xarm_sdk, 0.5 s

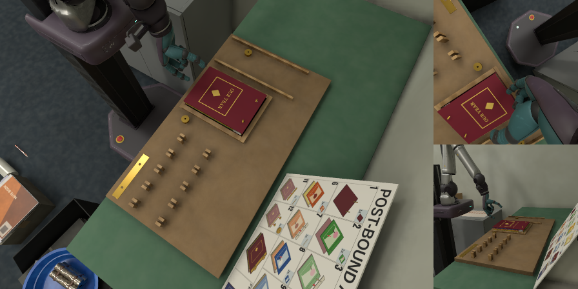R 406 24 135, 77 23 -59, -56 -21 -80, 52, tips 16 2 124, 15 94 125, 6 44 75, -10 40 67, -22 39 60. Base. Camera 707 -290 702, -21 27 -94, 84 53 -4
arm.set_servo_cartesian([405.5, 23.7, 134.5, -126.4, -2.1, -72.0])
arm.set_gripper_position(461)
arm.move_thumb(15.5, 2.2, 123.8)
arm.move_index(15.5, 94.4, 125.0)
arm.move_middle(6.2, 44.0, 74.8)
arm.move_ring(-10.0, 40.3, 66.5)
arm.move_little(-21.8, 38.8, 59.9)
base.move(0.0, 0.0, 0.0)

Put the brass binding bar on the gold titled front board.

arm.set_servo_cartesian([402.9, -54.5, 128.7, -135.1, -17.6, -35.1])
arm.set_gripper_position(176)
arm.move_thumb(16.7, 23.6, 106.6)
arm.move_index(16.7, 69.6, 107.8)
arm.move_middle(6.2, 44.0, 74.7)
arm.move_ring(-10.0, 40.3, 66.2)
arm.move_little(-21.6, 38.9, 59.5)
